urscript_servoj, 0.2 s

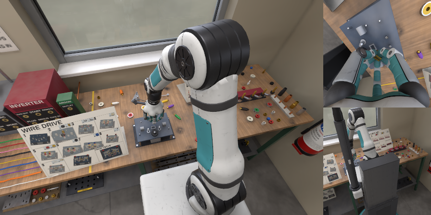R joints -12 21 123 6 37 86, 473 108 987, -4 6 -100, 19 -98 -6, 14, tips 0 -14 147, 12 -4 146, 10 14 146, -8 11 146, -12 -4 147. Torso joints 763. Base. Camera 15 171 1701, 59 -14 -80, -23 -97 0
servoj([-0.2149, 0.3718, 2.1475, 0.1062, 0.6513, 1.5084])
rq_move(233)
set_thumb([0.000, -0.014, 0.147])
set_index([0.012, -0.004, 0.146])
set_middle([0.010, 0.014, 0.146])
set_ring([-0.008, 0.011, 0.146])
set_little([-0.012, -0.004, 0.147])
set_torso([0.763])
set_base([0.000, 0.000, 0.0000])

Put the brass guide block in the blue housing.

servoj([-0.2317, 0.3685, 2.1766, 0.1301, 0.6335, 1.8020])
rq_move(255)
set_thumb([0.001, -0.006, 0.143])
set_index([-0.001, -0.001, 0.138])
set_middle([0.002, 0.004, 0.139])
set_ring([-0.001, 0.009, 0.143])
set_little([-0.001, -0.006, 0.142])
set_base([0.000, 0.000, -0.0001])
